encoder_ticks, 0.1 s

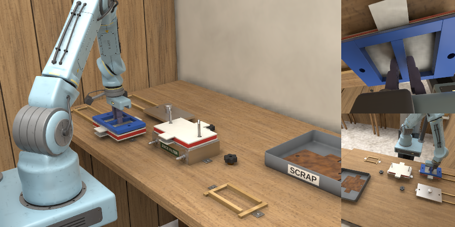R joints -31 41 16 108 -30 39 50, 427 333 53, 1 0 -100, 0 -100 0, 15. Torso joints 522. Base. Camera -273 -1059 634, 52 78 -35, 82 -57 -5
1699,2516,2232,3279,1705,2486,2616,15,522,0,0,2048

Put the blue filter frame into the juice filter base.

1717,2477,2248,3276,1711,2533,2581,0,523,0,0,2048
